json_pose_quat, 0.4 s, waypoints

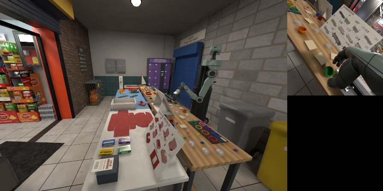R 111 -428 75, 1 0 -100, 68 -73 1, 56, tips 19 19 149, 31 94 150, 8 94 150, -13 49 79. Base. Camera 1653 -645 565, -94 -20 -28, -21 98 2
{"arm": {"position": [0.111, -0.428, 0.075], "rotation": [0.001, 0.931, 0.365, 0.005], "gripper": 0.056, "thumb": [0.019, 0.019, 0.149], "index": [0.031, 0.094, 0.150], "middle": [0.008, 0.094, 0.150], "ring": [-0.013, 0.049, 0.079]}, "base": [0.000, 0.000, 0.000]}

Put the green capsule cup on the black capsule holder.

{"arm": {"position": [0.121, -0.434, 0.028], "rotation": [0.001, 0.932, 0.363, 0.001], "thumb": [0.019, 0.018, 0.149], "ring": [-0.013, 0.048, 0.079]}}
